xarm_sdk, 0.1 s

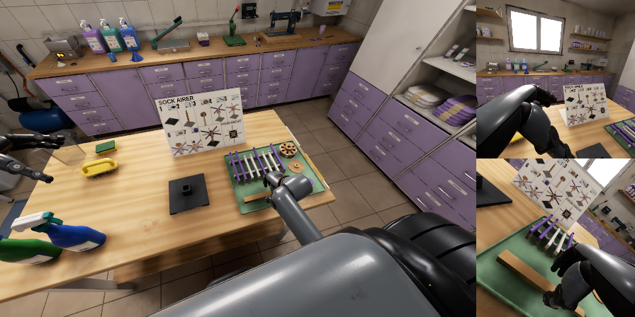R 401 -277 58, 0 0 -100, 100 -7 0, 39, tips 17 18 124, 26 73 125, 6 74 125, -13 40 67. L 539 334 378, 7 -69 -72, -99 7 -16, 96, tips 17 13 122, 29 -106 123, 6 -107 125, -18 -107 121. Base. Head -20 52. Camera 121 -25 716, 58 -21 -78, -34 -94 0
right.set_servo_cartesian([401.5, -277.0, 57.8, -180.0, 0.3, 86.2])
right.set_gripper_position(346)
right.move_thumb(17.1, 18.1, 123.9)
right.move_index(25.9, 73.5, 124.9)
right.move_middle(5.6, 73.7, 124.6)
right.move_ring(-13.1, 40.4, 66.7)
left.set_servo_cartesian([538.5, 333.7, 378.2, -167.8, -42.7, -102.3])
left.set_gripper_position(850)
left.move_thumb(16.9, 12.6, 122.0)
left.move_index(29.1, -106.0, 123.5)
left.move_middle(5.6, -106.9, 124.6)
left.move_ring(-18.0, -107.0, 121.0)
base.move(0.0, 0.0, 0.0)
head.move(-20.0, 51.6)

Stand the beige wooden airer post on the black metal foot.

right.set_servo_cartesian([401.5, -277.3, 42.4, -180.0, 0.2, 86.2])
right.set_gripper_position(272)
right.move_thumb(17.1, 21.5, 123.4)
right.move_index(26.2, 70.6, 124.4)
right.move_middle(5.6, 70.3, 124.1)
right.move_ring(-13.5, 40.3, 67.1)
left.set_servo_cartesian([538.5, 333.1, 378.3, -167.8, -42.7, -102.3])
base.move(0.2, 0.0, 0.0)
